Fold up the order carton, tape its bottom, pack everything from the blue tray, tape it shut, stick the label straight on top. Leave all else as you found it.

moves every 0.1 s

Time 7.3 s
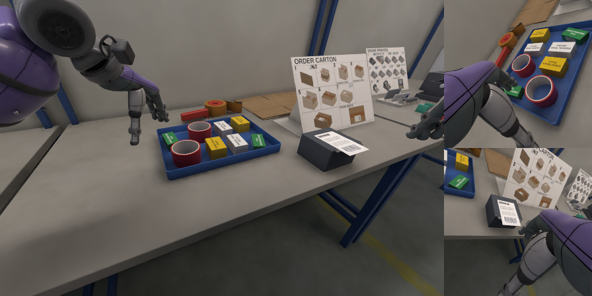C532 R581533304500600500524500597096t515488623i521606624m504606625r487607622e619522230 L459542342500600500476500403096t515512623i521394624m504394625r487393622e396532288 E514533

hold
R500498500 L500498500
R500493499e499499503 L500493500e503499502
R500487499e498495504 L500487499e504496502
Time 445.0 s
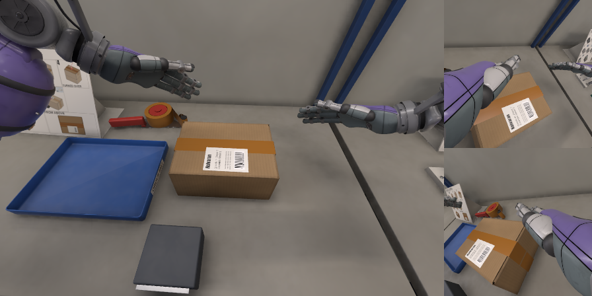C549 R557572322419548467475523594030t556603574i527643597m504653602r482645598e616560243 L479549323568554451467463413027t555396574i527359600m504349605r482355597e395555277 E503549

R487505503477517504500 L488506506480482496500
R488505503477516503500 L488510505480482497500
R488505503478516503500 L488514505481482497500
R487505502478517504500 L488517505480481497500
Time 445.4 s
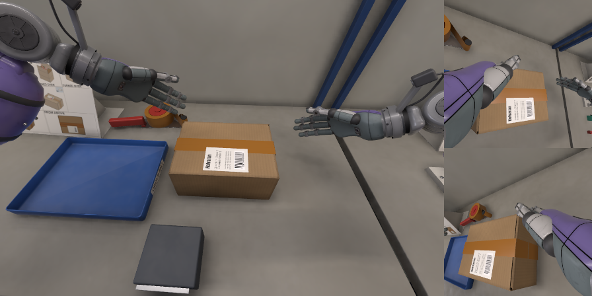C549 R551574323409533474495553585030t556603574i527643597m504653602r482645598e617558243 L474553326584537459488439422028t555396574i527359600m504349605r482355597e391556272 E503549

R487505502478516504500 L488518504480482497500
R487505502477516504500 L489520504480482497500
R487505502477517504500 L489522504480482497500
R488504502478517504500 L489527504481482497500
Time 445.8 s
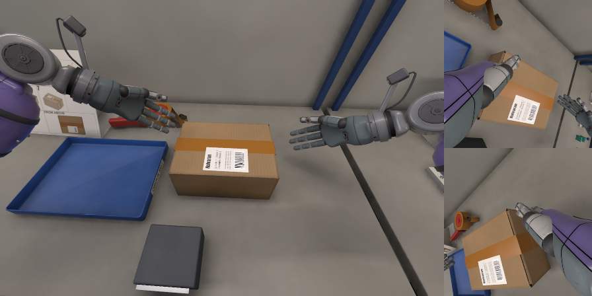C549 R545575325403520489509578562030t556603574i527643597m504653602r482645598e617557244 L470561328594522474503419442028t555396574i527359600m504349605r482355597e387556265 E503549

R487505502477516504500 L489532503480482497500
R485504502479515503500 L492533503482483498500
R484503502482513503500 L498529503485486498500
R480502502487509502500 L508522501490490499500
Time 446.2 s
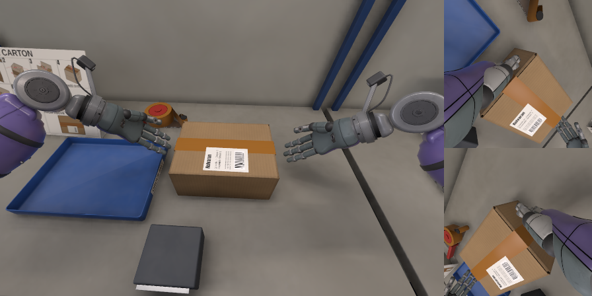C549 R539577326401514506515593532030t556603574i527643597m504653602r482645598e615558248 L467574330599514494511406468028t555396574i527358600m504349605r482355597e385558260 E503549

R476502501492505501500 L517513500494495500500
R473500501 L524505499497498500500
R472500502499501500500 L526501499
R481500501 L519500499
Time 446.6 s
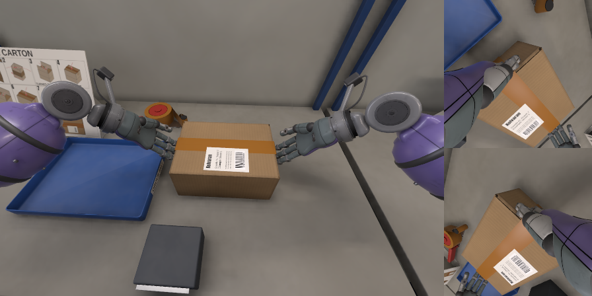C549 R529577327402515510517595525032t556603574i526644596m504657598r482646596e611561254 L475577330599515498514404474030t555396574i526357598m504345601r482355597e389561264 E503549

hold
L509501499i500499499m500501501
Ri500498503r500497504
R494501500m500495506r500496505 Li500499499m500502502
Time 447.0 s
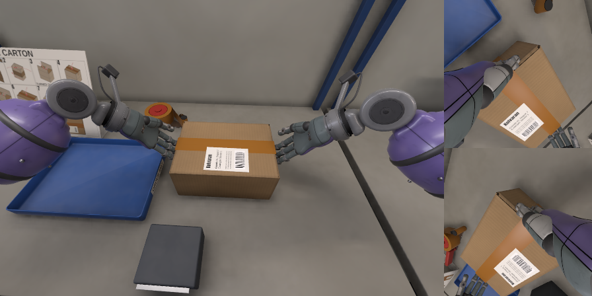C549 R527577327402518511520595524033t556603574i527646594m504658596r482647594e611561255 L476577330598518499517405474032t555396574i527355595m504344599r482354596e389561265 E503549

Ri500497504m500494507 Li501500499m500502502
R494501501m500494508 L506501500i501501500m500503502r501502503
R496501508i500496504m501492510r500495505 L509501508i501500499m500503502r501503503
R500500518i500496504m501493509r500495506 L512501518i500501500m500503502r500502502
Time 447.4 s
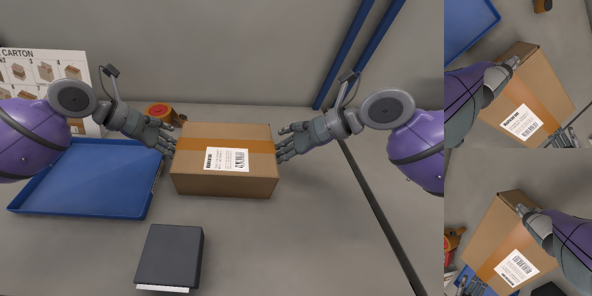C548 R528577329402518511521595524032t556603574i526645595m504657598r482646596e610561256 L477577332598518499518405474032t555396574i527355596m504344599r482354596e390561267 E503549

R502500527i501496505m501493509r501495506 L515501526i501501500m501503502r500501501
R503500531i501496505m501493509 L516500530i501500499m501502501r501503503
R504500533 L517500531i501500498m501502500r501504504
R504500533m502492509r501495505 L517501532i501499497m501501499
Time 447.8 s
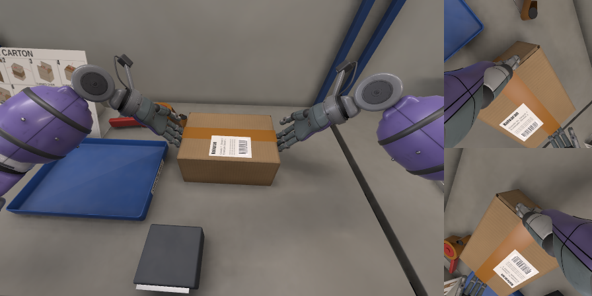C549 R532577340402518510520595524031t556603574i526644597m504655600r482645597e606562263 L480577344598518499518405474033t555396574i527354594m504342597r482353595e398563276 E503549

R504499534m502491509 L517501533i501499496m501501499
R504499534 L517500533i501502500m501505504r501504505
R504499534501499505500m501493507 L517500533i501502502m501505505r501506508
R504499533m501491509 L517500532i501503503m501505507r501507508
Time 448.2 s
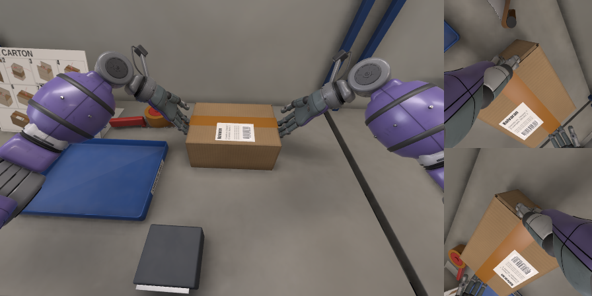C549 R536577355402517510519595524030t556603574i527643598m505655600r483644598e599561272 L485577358598518498517405475033t555396574i527354591m504343594r482352593e409563286 E503549

R504499532m501490509 L517500532i501503504m501505507r501506507
R503499530m501490510r500497504 L516500530i501503504m501506508r501508508
R501499525i500498502 L515500524i501502504m501506508r501507508
R499498520r500497503 L513500519i501502504m501506508
